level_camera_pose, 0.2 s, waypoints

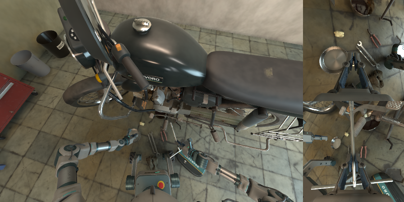R 208 885 -21, -51 72 47, 86 37 36, 8. L -148 1027 41, 47 81 36, 85 -31 -43, 4. Base. Camera 1231, 0 93 36, 100 0 0
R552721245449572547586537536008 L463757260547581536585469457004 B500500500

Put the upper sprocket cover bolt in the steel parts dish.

R552721245449572547586537536000 L459767259537587533585482451000
